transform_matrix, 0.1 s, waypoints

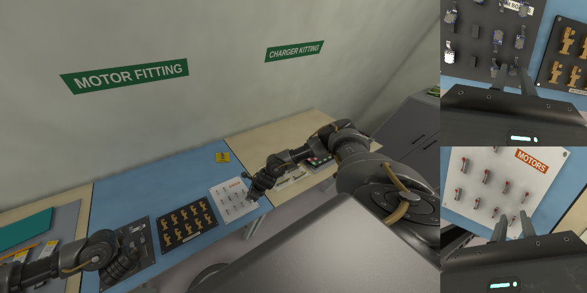R 390 -339 39, 19 15 -97, 64 -77 0, 28. L 374 210 38, 31 1 -95, 0 -100 0, 28. Base. Camera 124 -37 796, 63 -31 -71, -44 -90 0
right matrix: 0.747 0.638 0.186 0.390 0.619 -0.770 0.155 -0.339 0.242 -0.001 -0.970 0.039; gripper: 0.028
left matrix: 0.952 0.002 0.307 0.374 0.001 -1.000 0.005 0.210 0.307 -0.005 -0.952 0.038; gripper: 0.028
base: 0.000 0.000 0.000

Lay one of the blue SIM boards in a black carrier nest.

right matrix: 0.746 0.638 0.190 0.391 0.619 -0.770 0.155 -0.339 0.245 0.001 -0.970 0.038
left matrix: 0.952 0.010 0.307 0.373 0.011 -1.000 -0.003 0.209 0.307 0.006 -0.952 0.037; gripper: 0.029
